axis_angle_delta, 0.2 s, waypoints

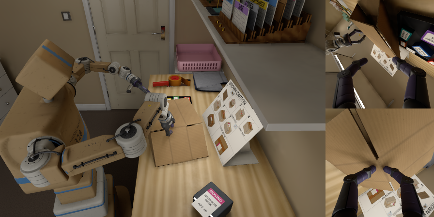R 539 0 142, 32 37 -87, 40 78 48, 16, tips 0 -17 146, 0 16 146. L 478 306 183, 53 -80 -29, 48 56 -67, 60, tips 0 39 146, 0 -38 147. Base. Camera 316 -777 872, 18 78 -60, 97 -24 -2

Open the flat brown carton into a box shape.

right position: -0.1 0.1 -0.8; rotation: 0.34 0.93 -0.10 0.3; gripper: 2.0; thumb: 0.0 -0.3 0.1; index: 0.0 0.0 0.0
left position: 1.9 0.1 0.1; rotation: -0.80 0.55 0.22 18.1; gripper: 6.0; thumb: 0.0 0.0 0.0; index: 0.0 0.0 0.0
